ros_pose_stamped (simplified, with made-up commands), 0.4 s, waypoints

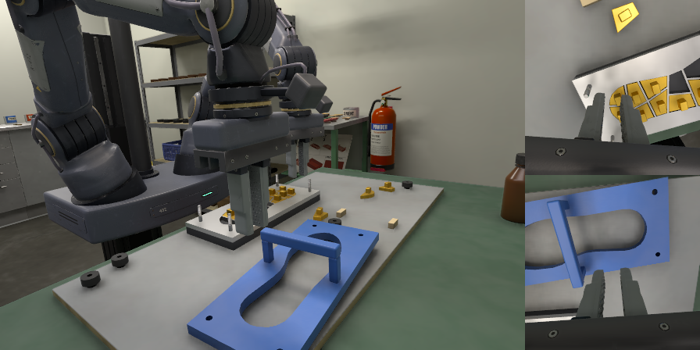R 590 -216 119, 1 0 -100, 0 -100 0, 17. L 448 97 90, 0 0 -100, -42 -91 0, 17. Base. Camera 831 -477 266, -62 74 -25, 77 63 -6
right_pose: {position: {x: 0.5895, y: -0.2159, z: 0.1186}, orientation: {x: -1.000, y: -0.001, z: -0.003, w: 0.002}}
right_gripper: {position: 0.0167}
left_pose: {position: {x: 0.4482, y: 0.0971, z: 0.0898}, orientation: {x: 0.976, y: -0.216, z: 0.001, w: 0.002}}
left_gripper: {position: 0.0166}
base: {forward: 0.0000, left: 0.0000, turn_left: 0.000}

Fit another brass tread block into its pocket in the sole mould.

right_pose: {position: {x: 0.5894, y: -0.2159, z: 0.1187}, orientation: {x: -1.000, y: 0.000, z: -0.003, w: 0.001}}
left_pose: {position: {x: 0.5317, y: 0.1932, z: 0.0745}, orientation: {x: 0.824, y: -0.567, z: 0.000, w: 0.001}}
